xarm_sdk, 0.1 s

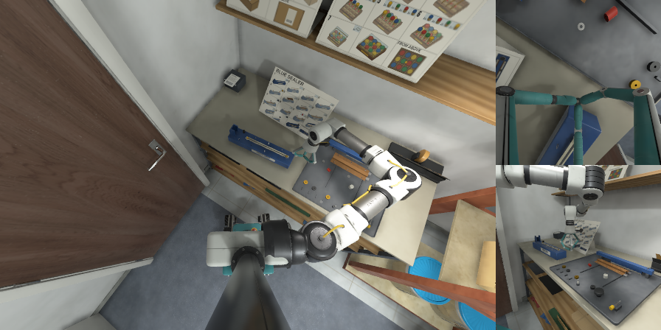R 487 -348 56, 0 0 -100, -86 51 0, 8, tips 0 -10 166, 9 5 167, -9 5 168. Base. Camera 44 -13 1103, 36 0 -93, -3 -100 -1
arm.set_servo_cartesian([487.2, -348.5, 55.8, 180.0, -0.1, -120.7])
arm.set_gripper_position(38)
arm.move_thumb(0.0, -10.4, 166.4)
arm.move_index(9.3, 5.2, 167.4)
arm.move_middle(-8.8, 4.7, 167.5)
base.move(0.0, 0.0, 0.0)

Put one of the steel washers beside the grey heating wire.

arm.set_servo_cartesian([489.0, -282.3, 71.5, 179.9, 0.0, -114.2])
arm.set_gripper_position(0)
arm.move_thumb(0.0, -3.7, 163.0)
arm.move_index(-0.1, -0.5, 161.9)
arm.move_middle(0.7, -0.9, 161.9)
base.move(0.0, -0.1, 0.0)
